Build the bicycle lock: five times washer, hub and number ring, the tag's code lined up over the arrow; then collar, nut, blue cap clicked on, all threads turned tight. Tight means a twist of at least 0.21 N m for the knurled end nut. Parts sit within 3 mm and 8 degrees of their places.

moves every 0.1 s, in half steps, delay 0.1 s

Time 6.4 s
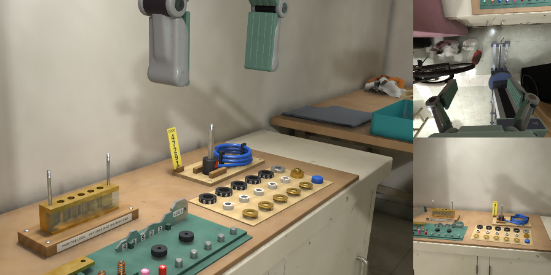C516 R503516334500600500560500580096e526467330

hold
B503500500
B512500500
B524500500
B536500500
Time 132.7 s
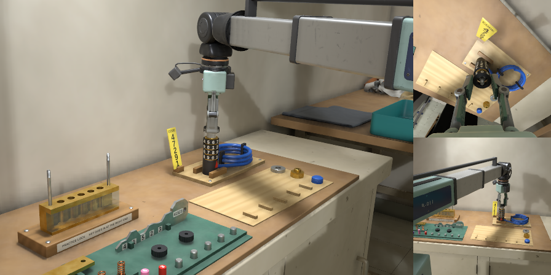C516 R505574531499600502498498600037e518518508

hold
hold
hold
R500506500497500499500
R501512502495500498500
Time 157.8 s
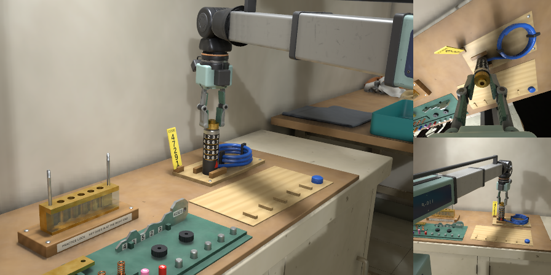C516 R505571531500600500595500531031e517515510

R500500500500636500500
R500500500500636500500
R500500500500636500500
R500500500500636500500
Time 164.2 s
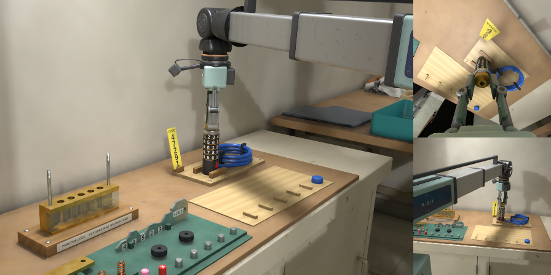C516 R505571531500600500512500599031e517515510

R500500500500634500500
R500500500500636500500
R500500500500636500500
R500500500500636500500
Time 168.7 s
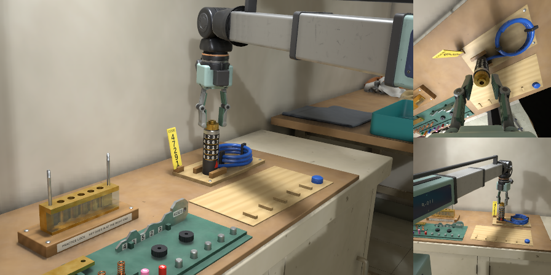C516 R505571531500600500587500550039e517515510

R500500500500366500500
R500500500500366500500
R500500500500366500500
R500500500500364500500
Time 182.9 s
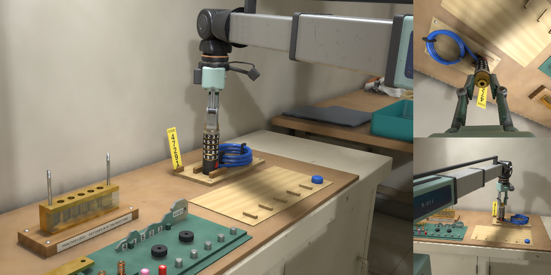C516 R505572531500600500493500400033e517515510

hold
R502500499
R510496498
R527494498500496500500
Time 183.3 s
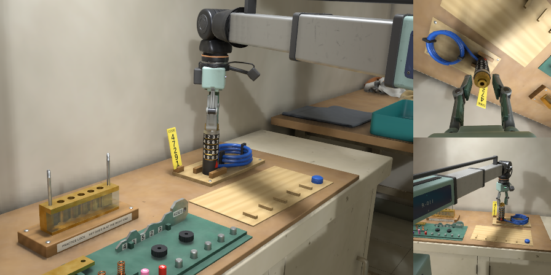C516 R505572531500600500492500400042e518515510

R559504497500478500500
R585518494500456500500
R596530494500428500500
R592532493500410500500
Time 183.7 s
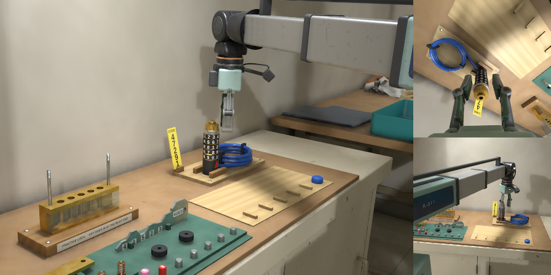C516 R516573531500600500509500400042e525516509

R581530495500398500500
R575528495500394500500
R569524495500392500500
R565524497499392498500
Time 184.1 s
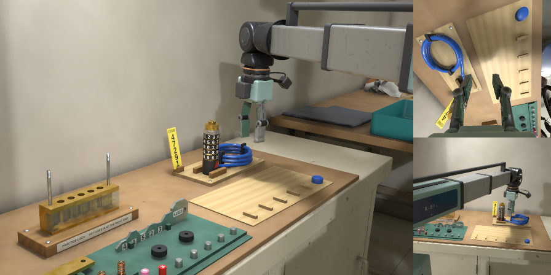C516 R532579530499600500571500429042e542522507

R562524496499392498500
R565526497500392500500
R567526496500392500500
R571526495500392500500
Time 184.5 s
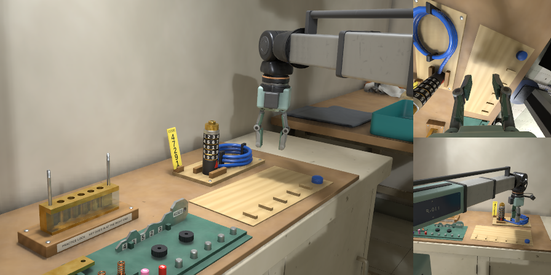C516 R543584529500600500599500488042e552525506

R577528495500392500500
R585534494500396500500
R594542495500414500500
R598546493502438499500
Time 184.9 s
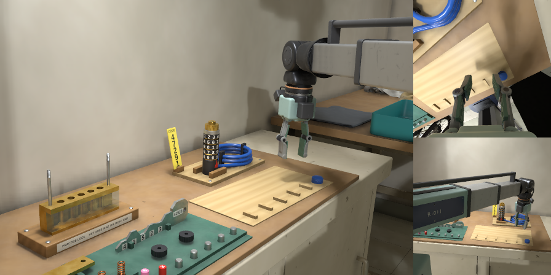C516 R558590528500600500588501548042e565531504

R581542495502464499500
R559536497
R532524499
R513512500
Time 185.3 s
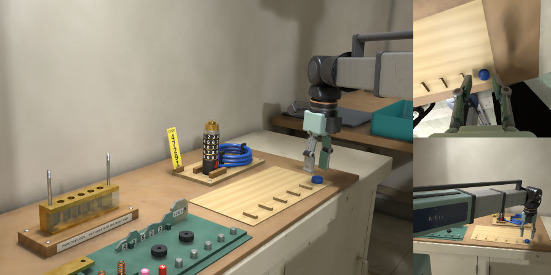C516 R570596527500600500579500561042e575535503

hold
hold
hold
R498510501
R498522501
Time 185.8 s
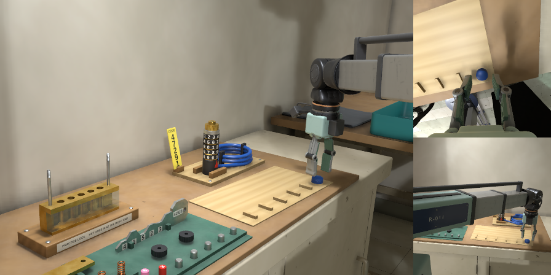C516 R570597527500600500579500561042e576537503

R500528500
R500526500
R500516500
hold
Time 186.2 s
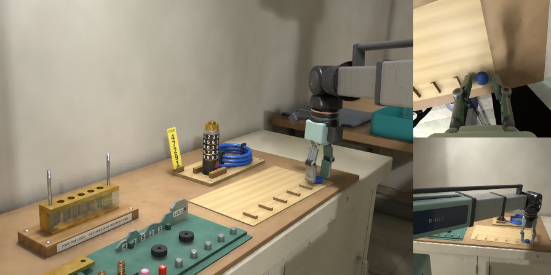C516 R570601527500600500579500561042e576541503

hold
hold
R500500500500500500477
hold
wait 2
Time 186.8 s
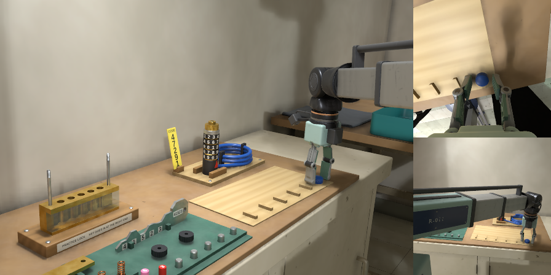C516 R570602527500600500579500561042e576541503

hold
hold
R500498500
R500484500500500500491
R496466500
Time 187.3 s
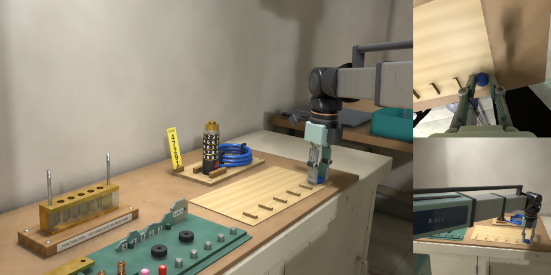C516 R570601527500600500579500561027e576540503

R470446500
R439434504
R410428506499498498500
R396428507
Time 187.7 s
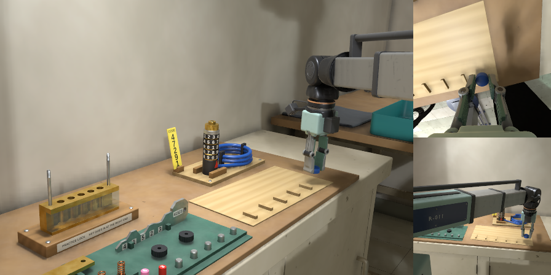C516 R566594527500600500579500561026e572534503

R387430506498496501500
R383432508499496503500
R383434508501494502500
R383436508
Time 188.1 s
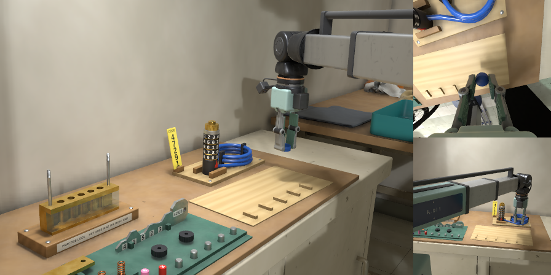C516 R544579529500600500578500563026e550520506

R381438506500496500500
R381440506498496501500
R379446507
R383452508
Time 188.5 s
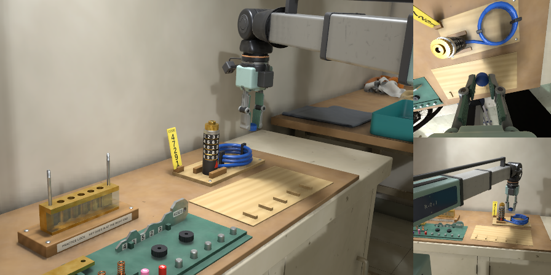C516 R523568530500600500576500565026e531511508

R401472505
R427490504
R458506503
R481512501
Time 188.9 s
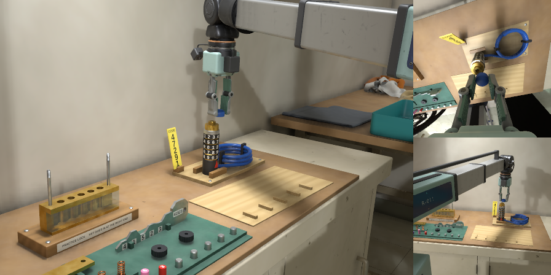C516 R506564531500600500576500565026e518508510

R496514500
R500510500
hold
R501502502
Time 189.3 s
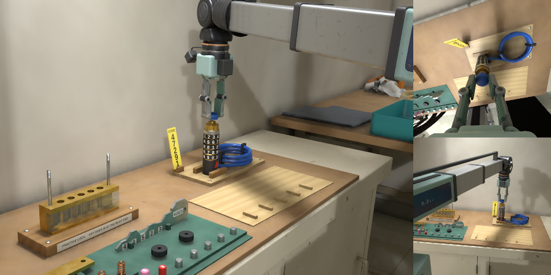C516 R505566531500600500576500565026e517510510

hold
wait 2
R500502500
hold
R500504500
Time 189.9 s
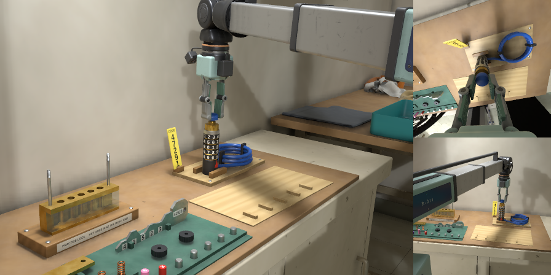C516 R505566531500600500576500565026e517510510

R500504500
R500506500
R500508500
R500510500
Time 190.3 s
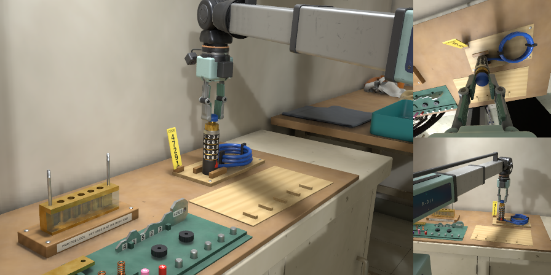C516 R505567531500600500576500565026e517511510

R500510500
R500508500
hold
hold
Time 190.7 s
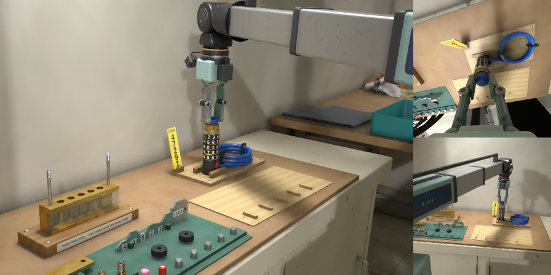C516 R505568531500600500576500565026e517512510

hold
R500500500500498500510
R500500500500498500508
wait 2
R500498500
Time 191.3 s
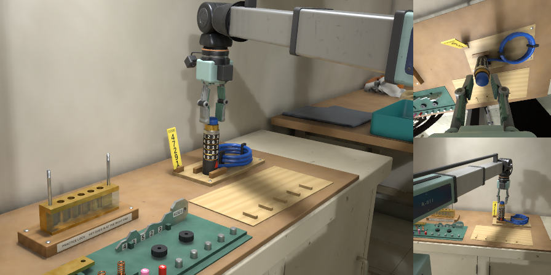C516 R505568531500600500575500566035e517512510

R500492500
R500484500
R500478500
R500480500
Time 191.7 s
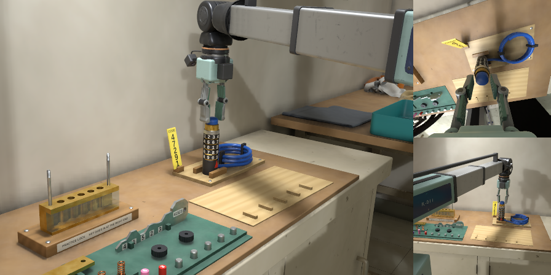C516 R505567531500600500575500566035e517511510

hold
hold
hold
R500500500500500500465
hold
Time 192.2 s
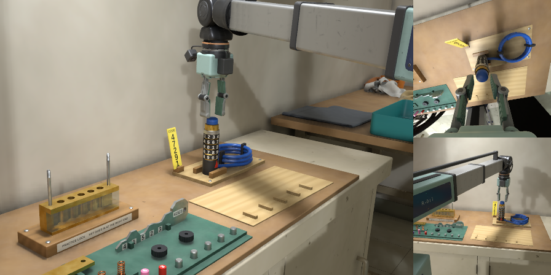C516 R505565531500600500575500566035e517509510

hold
hold
hold
hold
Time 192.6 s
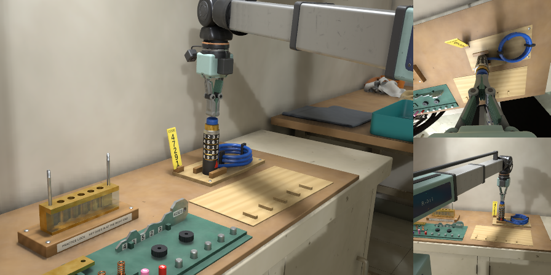C516 R505565531500600500575500566000e517509510

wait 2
R500502500
R500506500
R500510500
R500516500
R500520500
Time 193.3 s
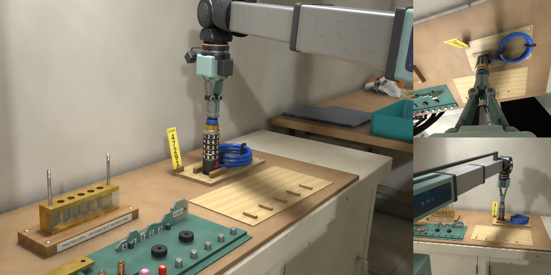C516 R505566531500600500575500566000e517510510

R500526500
R500530500
R500530500
hold
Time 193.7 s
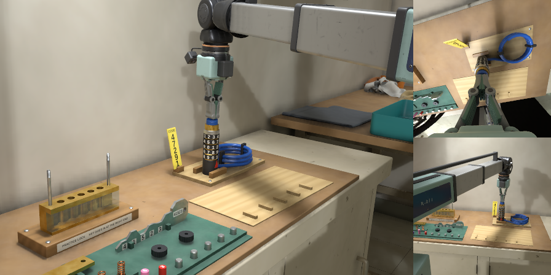C516 R505566531499600500575500566000e517511510

hold
R500520500
R500510500
R500500500
R500492500
R500490500
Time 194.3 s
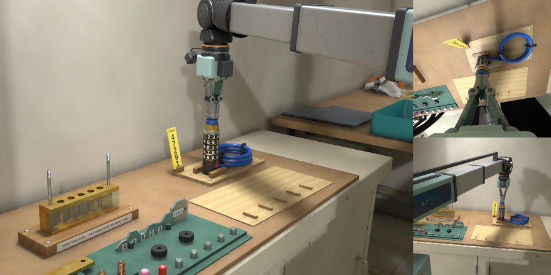C516 R505566531500600500575500566000e517510510

hold
hold
hold
R500486500500500500540
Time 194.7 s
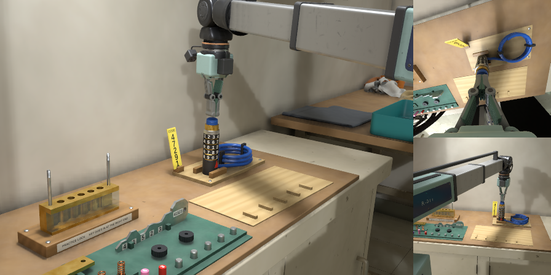C516 R505565531500600500575500566000e517509510

R501472497500500500540
R509452484500496500540
R520440467500490500540
R535438444500480500540
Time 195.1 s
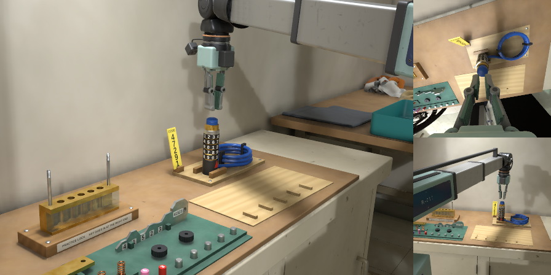C516 R506559530500600500574500567023e518505509

R545444427500472500540
R551456419500472500528
R548462422500478500500
R538472437500486500500
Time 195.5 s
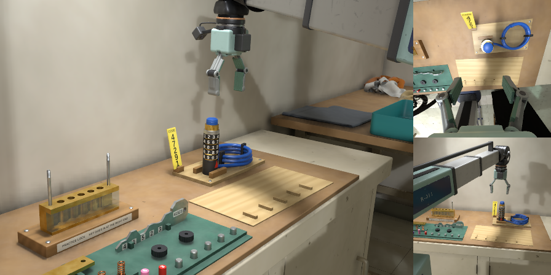C516 R514549516500600500562500578080e527495494

R526480456
R513490478
R505496492
hold
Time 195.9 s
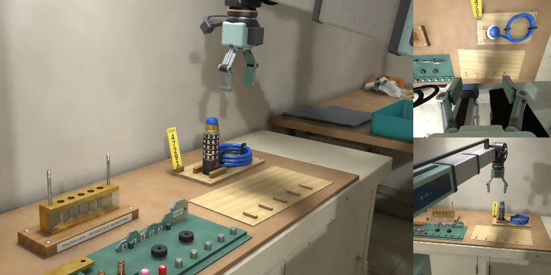C516 R518546510500600500560500580080e530493489

hold
hold
hold
hold
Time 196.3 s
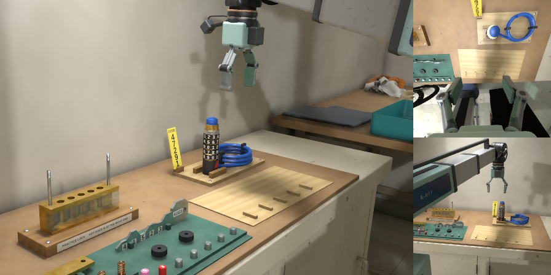C516 R518546510500600500560500580080e530493489

hold
hold
hold
hold
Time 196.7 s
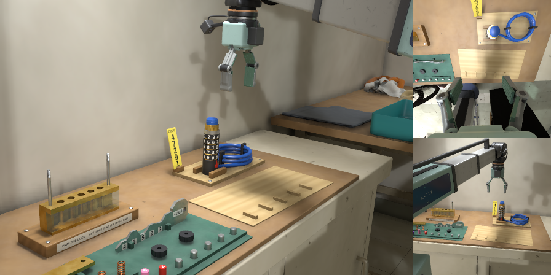C516 R518546510500600500560500580080e530493489

done
